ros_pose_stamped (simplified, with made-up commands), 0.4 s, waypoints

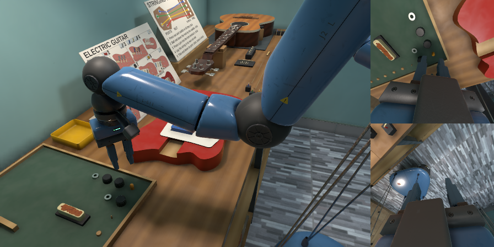R 355 -386 114, 1 0 -100, -5 -100 0, 60. L 482 406 101, 0 0 -100, -28 -96 0, 27. Base. Camera 8 630 529, 61 -57 -55, -70 -71 -4
right_pose: {position: {x: 0.3554, y: -0.3857, z: 0.1142}, orientation: {x: -1.000, y: 0.026, z: -0.003, w: 0.001}}
right_gripper: {position: 0.0601}
left_pose: {position: {x: 0.4817, y: 0.4056, z: 0.1007}, orientation: {x: 0.990, y: -0.140, z: 0.000, w: 0.002}}
left_gripper: {position: 0.0267}
base: {forward: 0.0000, left: 0.0000, turn_left: 0.000}

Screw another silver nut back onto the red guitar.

right_pose: {position: {x: 0.3555, y: -0.3858, z: 0.1142}, orientation: {x: -1.000, y: 0.026, z: -0.003, w: 0.000}}
left_pose: {position: {x: 0.4840, y: 0.4638, z: 0.0611}, orientation: {x: 0.987, y: 0.163, z: -0.002, w: 0.000}}
base: {forward: -0.0004, left: 0.0006, turn_left: 0.000}
